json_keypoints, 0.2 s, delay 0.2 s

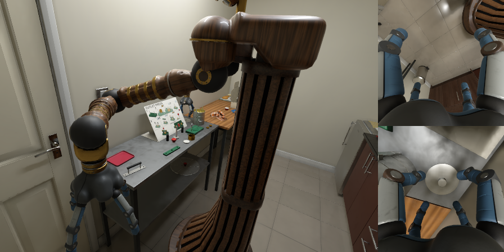R 522 -836 78, 0 0 -100, 81 -59 0, 108, tips 0 -63 179, 64 0 179, 0 64 179, -64 0 179. L 289 586 240, 0 0 -100, 0 -100 0, 195, tips 0 110 179, 110 0 179, 0 -110 179, -110 0 179. Base. Camera -58 900 731, 27 -88 -40, -94 -32 6
{"right": {"points": [523.0, -835.6, 197.7, 470.8, -798.0, 77.8, 574.0, -874.0, 77.6], "thumb": [0.0, -63.5, 179.0], "index": [64.3, 0.1, 178.9], "middle": [0.2, 64.3, 179.0], "ring": [-64.4, 0.0, 179.0]}, "left": {"points": [289.4, 585.8, 360.5, 289.2, 478.3, 240.3, 289.3, 693.7, 240.7], "thumb": [0.0, 109.7, 178.8], "index": [109.8, 0.0, 178.8], "middle": [0.0, -109.8, 178.8], "ring": [-109.8, 0.0, 178.8]}, "base": [0.0, 0.0, 0.000]}

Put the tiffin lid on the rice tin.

{"right": {"points": [523.7, -835.9, 188.8, 486.7, -808.8, 68.9, 560.4, -863.0, 68.8], "thumb": [0.0, -43.5, 179.0], "index": [45.1, 0.1, 179.0], "middle": [0.2, 44.7, 179.1], "ring": [-44.9, 0.0, 179.1]}, "left": {"points": [289.3, 585.7, 360.5, 289.1, 478.2, 240.4, 289.2, 693.6, 240.7]}, "base": [0.0, -0.1, 0.000]}
